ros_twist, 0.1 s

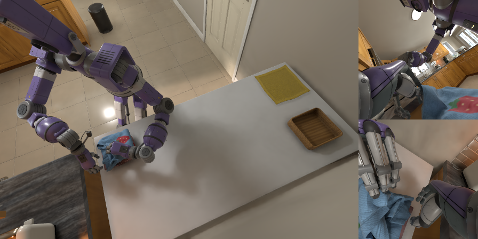R 442 146 909, -15 -4 -99, 73 67 -13, 44, tips 15 17 124, 21 77 125, 4 77 125, -12 77 122. L 355 200 959, 15 -78 -61, -10 60 -79, 0, tips 13 -41 125, 20 -54 126, 4 -46 125, -13 -47 122. Base. Camera 487 727 1833, -41 -24 -88, -35 93 -9

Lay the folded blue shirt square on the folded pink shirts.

right_twist: {linear: {x: 0.000, y: 0.000, z: 0.000}, angular: {x: 0.00, y: 0.00, z: 0.00}}
right_gripper: {position: 0.050}
right_thumb: {thumb_x: 0.000, thumb_y: 0.000, thumb_z: 0.000}
right_index: {index_x: 0.000, index_y: 0.000, index_z: 0.000}
right_middle: {middle_x: 0.000, middle_y: 0.000, middle_z: 0.000}
right_ring: {ring_x: 0.000, ring_y: 0.000, ring_z: 0.000}
left_twist: {linear: {x: 0.000, y: 0.000, z: 0.000}, angular: {x: 0.00, y: 0.00, z: 0.00}}
left_gripper: {position: 0.000}
left_thumb: {thumb_x: 0.000, thumb_y: 0.000, thumb_z: 0.000}
left_index: {index_x: 0.000, index_y: 0.000, index_z: 0.000}
left_middle: {middle_x: 0.000, middle_y: 0.000, middle_z: 0.000}
left_ring: {ring_x: 0.000, ring_y: 0.000, ring_z: 0.000}
cmd_vel: {linear: {x: 0.000, y: 0.000}, angular: {z: 0.00}}
